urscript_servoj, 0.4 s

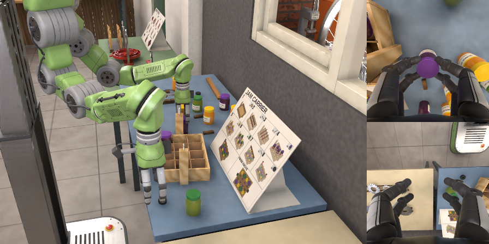R joints 60 -12 82 45 116 153 -34, 297 -569 240, 0 0 -100, 0 100 0, 66, tips 18 -41 147, 18 41 147, -18 41 147, -18 -41 147. L joints -15 17 10 77 133 131 49, 528 74 78, 0 0 -100, 16 99 0, 27, tips 19 21 145, 18 -22 145, -18 -21 145, -18 21 145. Torso joints 800. Base. Camera 209 -1306 841, 20 85 -48, 97 -23 -1
servoj([1.0485, -0.2067, 1.4235, 0.7875, 2.0212, 2.6720, -0.6011]) # right
rq_move(121) # right
set_thumb([0.018, -0.041, 0.147]) # right
set_index([0.018, 0.041, 0.147]) # right
set_middle([-0.018, 0.041, 0.147]) # right
set_ring([-0.018, -0.041, 0.147]) # right
servoj([-0.2687, 0.2937, 0.1816, 1.3369, 2.3135, 2.2777, 0.8491]) # left
rq_move(201) # left
set_thumb([0.019, 0.021, 0.145]) # left
set_index([0.018, -0.022, 0.145]) # left
set_middle([-0.018, -0.021, 0.145]) # left
set_ring([-0.018, 0.021, 0.145]) # left
set_torso([0.800])
set_base([0.000, 0.000, 0.0000])

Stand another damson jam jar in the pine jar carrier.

rq_move(122) # right
servoj([-0.2688, 0.2779, 0.2422, 1.3594, 2.2311, 2.3968, 0.7673]) # left
rq_move(231) # left
set_thumb([0.018, 0.006, 0.140]) # left
set_index([0.018, 0.003, 0.135]) # left
set_middle([-0.018, 0.002, 0.136]) # left
set_ring([-0.018, -0.003, 0.136]) # left
set_base([0.000, 0.000, -0.0002])
